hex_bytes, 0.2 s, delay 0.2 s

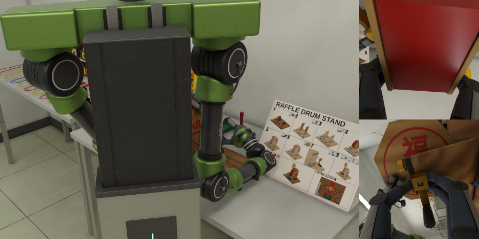R 134 731 1451, -70 4 71, -9 99 -14, 17, tips 0 -16 142, 12 19 146, -12 18 146. L 46 662 1525, 48 74 47, -69 0 72, 79, tips 0 51 144, 12 -45 147, -12 -44 146. Base. Camera 905, -1 43 90, 100 3 0

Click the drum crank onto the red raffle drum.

80780F7C3800800800FBF8008008008008008008008008007FC83A8058008008007E5800800800800800800800800800800800800
